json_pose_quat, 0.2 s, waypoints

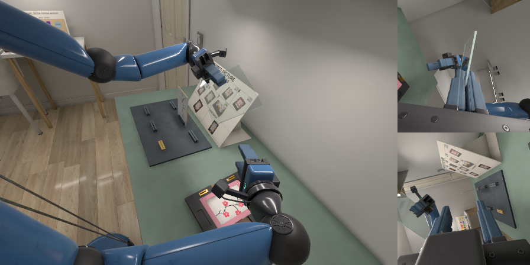R 535 -252 265, 62 75 -24, -16 -18 -97, 44. L 617 -71 392, -30 -95 -5, -47 10 88, 6. Base. Camera 215 -399 624, 54 54 -65, 74 -67 5
{"right": {"position": [0.535, -0.252, 0.265], "rotation": [0.581, -0.741, 0.267, -0.207], "gripper": 0.044}, "left": {"position": [0.617, -0.071, 0.392], "rotation": [0.685, 0.668, -0.282, 0.065], "gripper": 0.006}, "base": [0.000, 0.000, 0.000]}

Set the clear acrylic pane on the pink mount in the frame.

{"right": {"position": [0.531, -0.257, 0.290], "rotation": [0.610, -0.734, 0.197, -0.226]}, "left": {"position": [0.617, -0.071, 0.393], "rotation": [0.689, 0.666, -0.280, 0.064], "gripper": 0.000}}
